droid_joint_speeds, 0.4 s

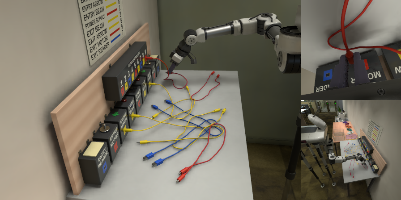R joints 86 98 -97 99 83 -53 28, 770 -329 75, 51 -8 -86, 17 99 1, 12. Torso joints 637. Base. Camera 516 1052 643, 24 -85 -47, -97 -23 -8

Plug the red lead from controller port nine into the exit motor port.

[-0.31, -0.17, 0.01, -0.48, 0.18, 0.03, -0.60, 1.00, 0.004, 0.000, 0.000, 0.000]
